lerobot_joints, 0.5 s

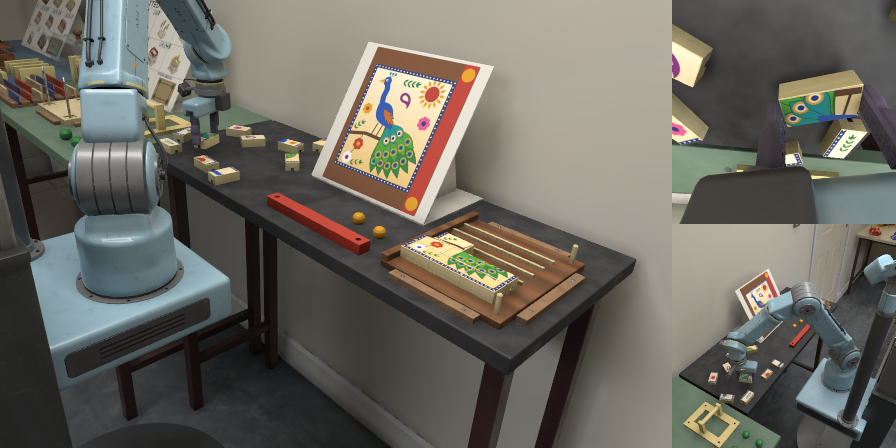R joints -58 30 -22 110 3 50 82, 414 308 42, 0 -1 -100, -93 -38 0, 55. Torso joints 424. Base. Camera -249 -792 443, 63 64 -45, 73 -68 4
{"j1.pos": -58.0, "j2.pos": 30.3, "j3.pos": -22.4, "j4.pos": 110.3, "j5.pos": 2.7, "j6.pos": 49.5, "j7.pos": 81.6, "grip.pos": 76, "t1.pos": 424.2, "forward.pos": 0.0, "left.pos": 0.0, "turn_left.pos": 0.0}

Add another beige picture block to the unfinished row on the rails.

{"j1.pos": -51.9, "j2.pos": 20.7, "j3.pos": -28.8, "j4.pos": 119.0, "j5.pos": 0.3, "j6.pos": 50.6, "j7.pos": 81.0, "grip.pos": 63, "t1.pos": 424.1, "forward.pos": 0.0, "left.pos": 0.0, "turn_left.pos": 0.0}
